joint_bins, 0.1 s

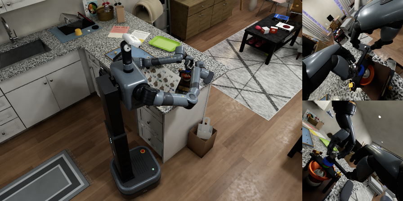R joints 62 29 -58 74 90 -21 -26, 710 106 239, 29 50 -82, 40 71 57, 36, tips 17 20 123, 26 73 125, 6 73 124, -13 40 67. L joints 39 33 -31 97 21 -87 50, 666 177 227, -1 1 -100, -99 -17 1, 27, tips 17 -25 124, 25 -68 124, 6 -69 124, -13 -40 67. Torso joints 841. Base. Camera -353 -1154 1494, 31 63 -71, 89 -46 -2

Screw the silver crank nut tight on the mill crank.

127 127 127 127 127 129 128 96 128 128 128 128 128 128 128 128 128 128 128 128 128 128 128 128 128 128 128 72 128 128 128 128 128 128 128 128 128 128 128 128 128 128 128 128
